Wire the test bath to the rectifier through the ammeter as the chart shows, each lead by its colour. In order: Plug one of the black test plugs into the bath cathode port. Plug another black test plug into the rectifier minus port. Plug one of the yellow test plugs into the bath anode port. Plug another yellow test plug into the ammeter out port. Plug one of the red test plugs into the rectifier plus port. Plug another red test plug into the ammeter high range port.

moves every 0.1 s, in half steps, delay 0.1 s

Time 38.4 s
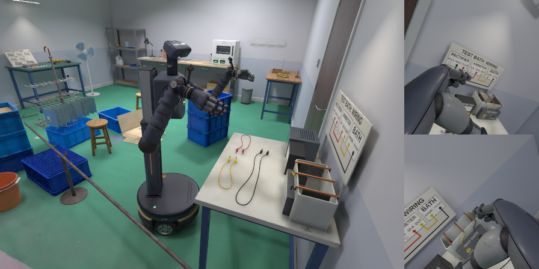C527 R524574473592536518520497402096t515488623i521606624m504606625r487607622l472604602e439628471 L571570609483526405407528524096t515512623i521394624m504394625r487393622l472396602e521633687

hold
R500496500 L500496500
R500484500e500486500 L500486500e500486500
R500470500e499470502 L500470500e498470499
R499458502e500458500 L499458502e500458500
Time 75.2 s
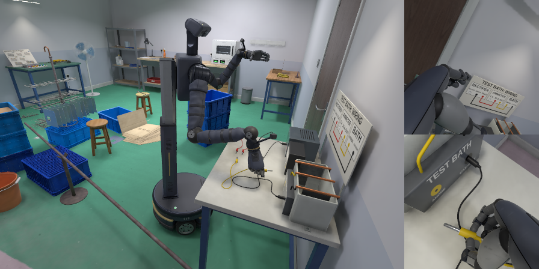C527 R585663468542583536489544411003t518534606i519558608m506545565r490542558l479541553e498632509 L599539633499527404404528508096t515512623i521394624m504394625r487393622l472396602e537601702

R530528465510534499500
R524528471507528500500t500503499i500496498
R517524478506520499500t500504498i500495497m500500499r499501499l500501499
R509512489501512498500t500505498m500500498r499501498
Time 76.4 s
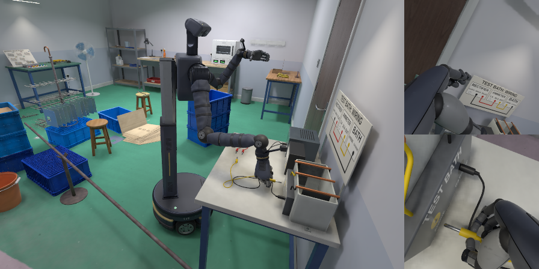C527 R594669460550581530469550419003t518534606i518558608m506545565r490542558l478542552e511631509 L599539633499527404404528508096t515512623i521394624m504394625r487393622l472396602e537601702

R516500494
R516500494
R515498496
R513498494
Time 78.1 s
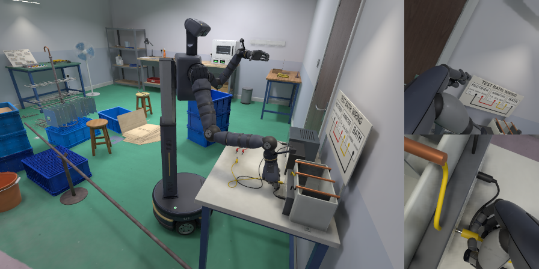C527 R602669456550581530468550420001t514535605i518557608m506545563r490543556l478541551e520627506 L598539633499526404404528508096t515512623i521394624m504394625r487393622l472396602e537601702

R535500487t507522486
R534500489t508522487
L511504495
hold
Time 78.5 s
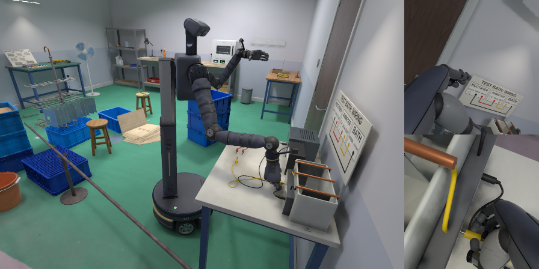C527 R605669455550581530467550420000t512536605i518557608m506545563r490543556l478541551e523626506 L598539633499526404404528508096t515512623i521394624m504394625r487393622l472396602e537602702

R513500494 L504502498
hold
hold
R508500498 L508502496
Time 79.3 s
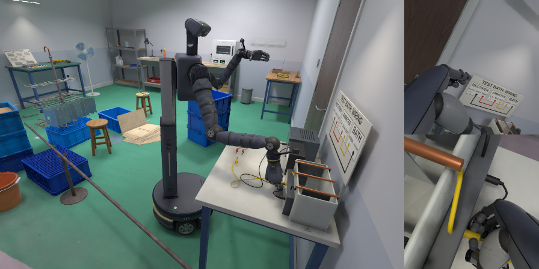C527 R605669455551581530468550419000t514536605i519557608m506545563r490543556l478541551e521627506 L599539633499527404404528508096t515512623i521394624m504394625r487393622l472396602e537602702

R494502501
hold
hold
R497502501t506520488i505480486 L498500499
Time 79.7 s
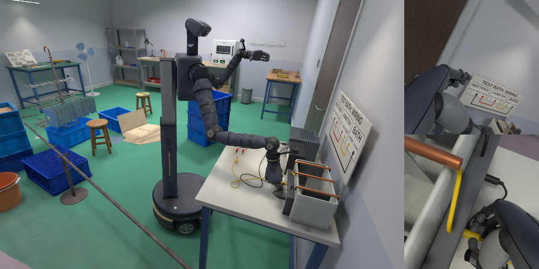C527 R605669455550581530468550419000t515536605i519557608m506545563r490543556l478541551e521627506 L599539633499527404404527508096t515512623i521394624m504394625r487393622l472396602e537602702

Rt504510496i502490493m500499504r500500503l500500502
R498502499t503498500i499503498m500498508r500496506l501497505
R497498501t503493503i499508500m500500507r500498505l501498505 L499500502
R481482499t503493502i498509500m500500506
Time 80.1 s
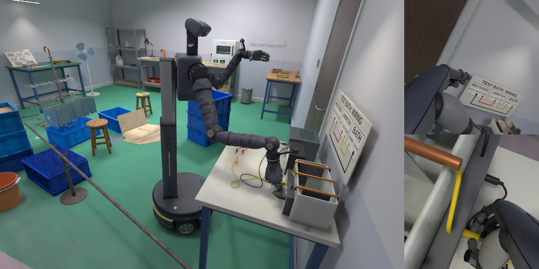C527 R605668456550581530468550419004t516533606i518560607m506543570r490540561l478539555e521627506 L599539633499526404404528508096t515512623i521394624m504394625r487393622l472396602e537602702

R463464497500498500500t502494501i499507501m500500502r500500502l500500502
R452456507497488501500t501498499i500502500m500500502r500500502
R449462519493478500500t500501499i500499500m500500502r500500502l500500502
R456478531491470499500r500500502 L499498502
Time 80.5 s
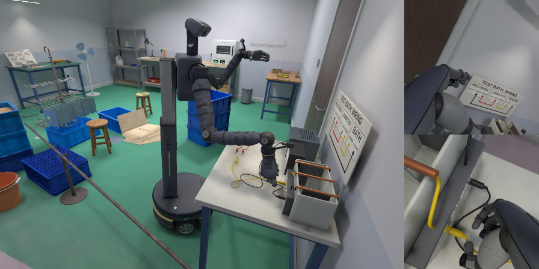C527 R595660457548582532475547415012t518528607i517566608m506543573r490541563l478539557e511629505 L599539633499527404404528508096t515512623i521394624m504394625r487393622l472396602e537602702

R465494534490464501500r500500502l501500502e441506499
R471500536490464501500r500500502e442502497
R471500536490464501500
R470500538490464501500
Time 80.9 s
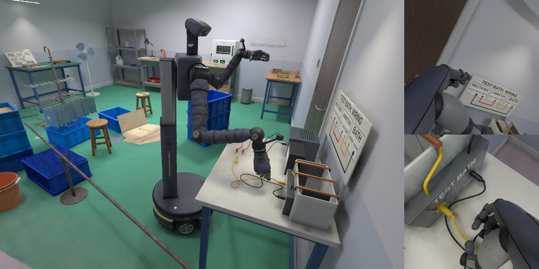C527 R587660465538585537499540408010t518529606i517565608m506543574r490541566l479539559e499630505 L599539633499527404404527508096t515512623i521394624m504394625r487393622l472396602e537601702

R472498539491464499500
R472498539489464498500
R471500536488464499500r500499500
R470500538489464498500
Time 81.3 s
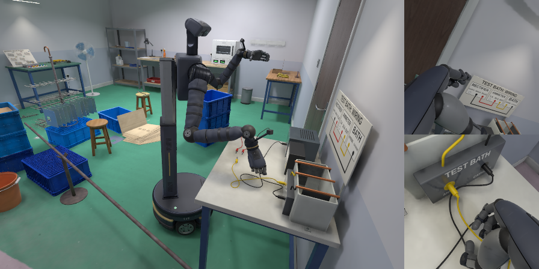C527 R581659474528588538525532409010t518529606i517565608m506543574r490541566l479539559e487629506 L599539633499526404404528508096t515512623i521394624m504394625r487393622l472396602e537601702

R470500538491464496500
R471500536492464494500
R473500537492462494500
R472500539493464493500
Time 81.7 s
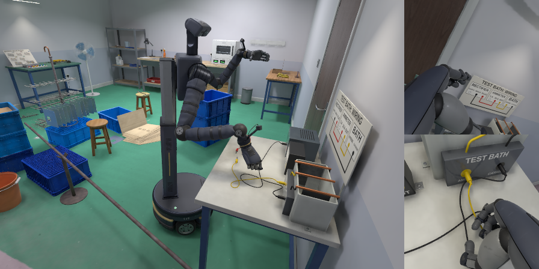C527 R574660482520590538551524417010t518529606i517565608m506543574r490540566l479539559e476627507 L599539633499527404404528508096t515512623i521394624m504394625r487393622l472396602e537601702

R472498539493464493500
R471498536493464493500
R471500536493464493500
R470500538494464491500
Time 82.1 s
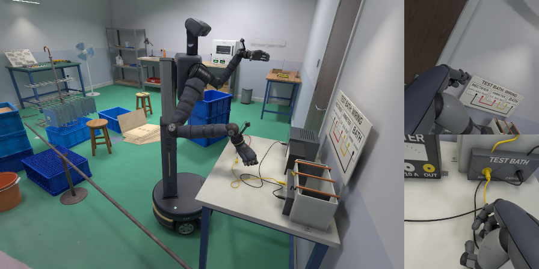C527 R567659490514592538573516433010t518529606i517565608m506543574r490540566l479539559e465623508 L599539633499527404404528508096t515512623i521394624m504394625r487393622l472396602e537601702

R472500539494464491500
R472504539492464490500
R470512538494464491500
R469522539494464491500
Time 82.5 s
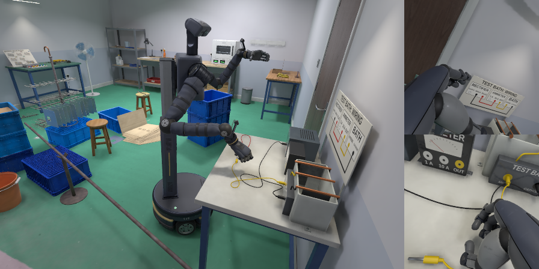C527 R561661499510593536589507455010t518529606i517565608m506543574r490540566l479539559e455617508 L599539633499526404404528508096t515512623i521394624m504394625r487393622l472396602e537601702

R472528539494466491500
R475530534497472493500
R481526526499478494500
R488514514501488496500
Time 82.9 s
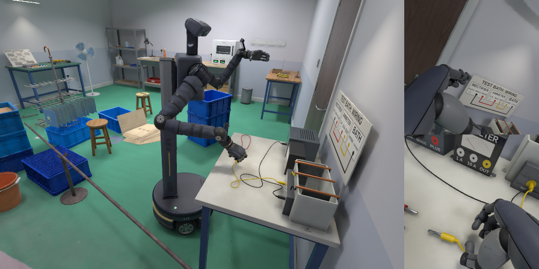C527 R555667506508593535597501476010t518529606i517565608m506543574r490540566l479539559e450613508 L599539633499527404404528508096t515512623i521394624m504394625r487393622l472396602e537601702

hold
R500502500500500500500
hold
hold
R509516516
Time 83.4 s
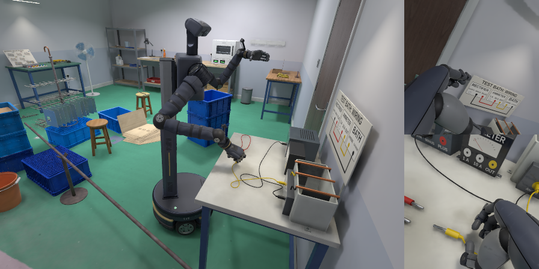C527 R555667507508593535597500477010t518529606i517565608m506543574r490540566l479539559e450613508 L599539633499527404404528508096t515512623i521394624m504394625r487393622l472396602e537601702

R516534530500498500500
R516540530
R510536521
R507532512
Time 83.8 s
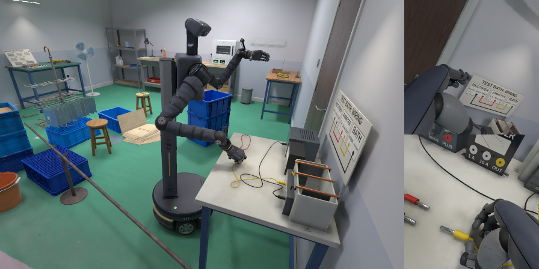C527 R558674512507593535598500478010t518529606i517565608m506543574r490540566l479539559e453618512 L599539633499527404404527508096t515512623i521394624m504394625r487393622l472396602e537601702

R502528504
R500516500
hold
hold
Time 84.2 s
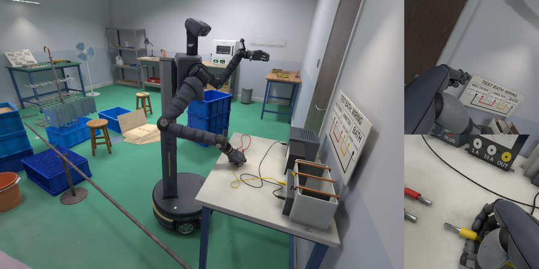C527 R558679513508593535598500478010t518529606i518565607m506543574r490540566l479539559e454619512 L599539633499527404404528508096t515512623i521394624m504394625r487393622l472396602e537601702

hold
Rt499504501i500496501
R499502502
Rt500504500i501495500
R498500499t500503500i501495500
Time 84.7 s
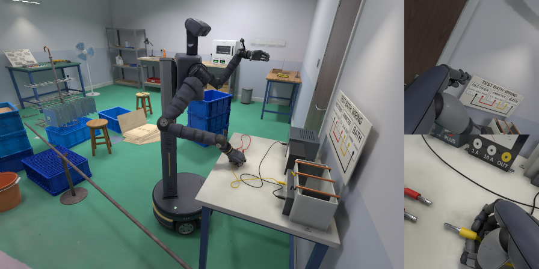C527 R558678513508593535598500478006t517532607i518562608m506543574r490540566l479539559e454619512 L599539633499527404404528508096t515512623i521394624m504394625r487393622l472396602e537601702

R498500499i501495500
R500494500t500498500i500499500
R503476499500502500500t500500498i500498498m500500499
R507456497502506501500t501504497i501495496m500500497r500500497l500500497
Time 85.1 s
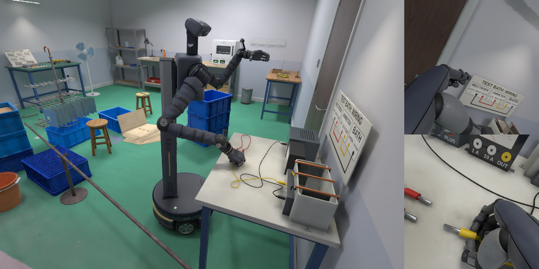C527 R558677513508593535598500478004t517532607i518559609m506543574r490540566l479539559e453618512 L599539633499527404404527508096t515512623i521394624m504394625r487393622l472396602e537601702

R515446496502518504500t501507496i501494496l501500497
R526446493502528508500m500500497r500500497
R533454490503532509500t501507498i501493498m500500497r500500497l501501497
R535464490506534509500m500500497
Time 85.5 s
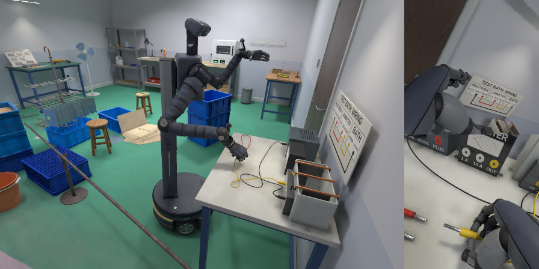C527 R562666512509593535593505463002t518534605i519558607m507543571r490540563l479539557e457623515 L599539633499527404404528508096t515512623i521394624m504394625r487393622l472396602e537601702

R533476490509536508500m500500497r500500497
R533484490509536508500i501493496m500500497r500501497l500500498
R533488490507534507500
R534494492508534506500m500500497r500501497l500500498
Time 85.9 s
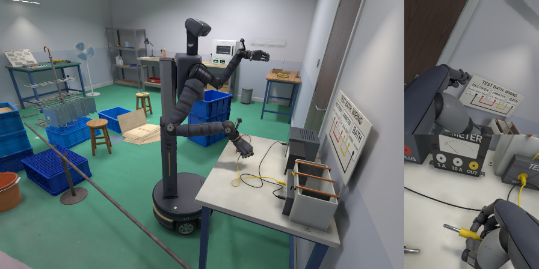C527 R570661509514591538579513440002t518534606i518557608m507543567r490540559l479540554e467630520 L599539633499527404404528508096t515512623i521394624m504394625r487393622l472396602e537601702

R534498492510534507500
R534500492510534507500
R533500490508534506500i501493497m500501498r500501499l500501499e550520512
R533500490508536506500e543510493
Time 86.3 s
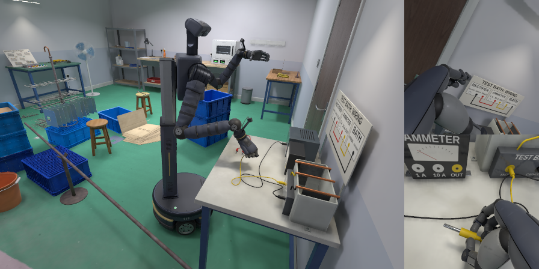C527 R578661508520589540560522423002t518534606i518557607m507543564r490541557l479540552e479636524 L599539633499527404404528508096t515512623i521394624m504394625r487393622l472396602e537601702

R534500489508536506500e547508495
R534502489511534505500t500507496m500501499r499501499l500501499e553512511
R533502493511534505500e556514520
R533502493508534506500
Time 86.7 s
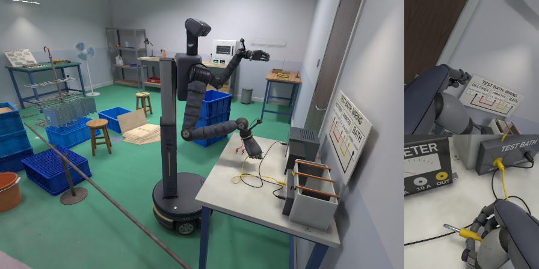C527 R586661505527587541536530412002t518534606i518557608m507545563r490542556l478541551e490638526 L599539633499527404404528508096t515512623i521394624m504394625r487393622l472396602e537601702

R534500492508534506500
R534500492511534505500
R533504490511534505500e548498496
R533506490509536504500e542496487
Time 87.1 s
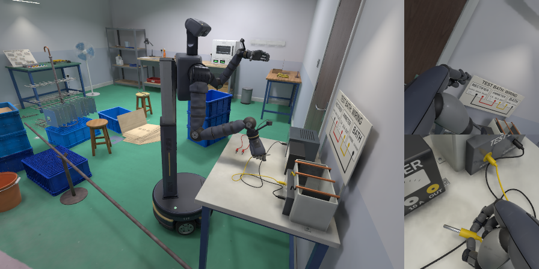C527 R593661504535585540511538408002t518534606i518558608m507545562r490542556l478542551e502639528 L599539633499527404404528508096t515512623i521394624m504394625r487393622l472396602e537601702

R533510490509536504500e545498504
R533516490511534502500e548498518
R533522493509534501500e539496509
R532526495510534499500e532496499
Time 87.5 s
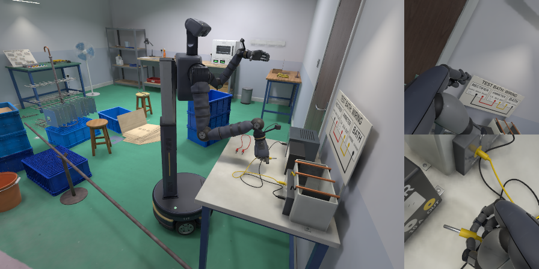C527 R601664501543583536486545412002t517534606i518558608m507545562r490542556l478542551e512639530 L599539633499527404404528508096t515512623i521394624m504394625r487393622l472396602e537601702

R526524493508528498500e525496502
R519518493506520499500
R509510497503510499500
hold
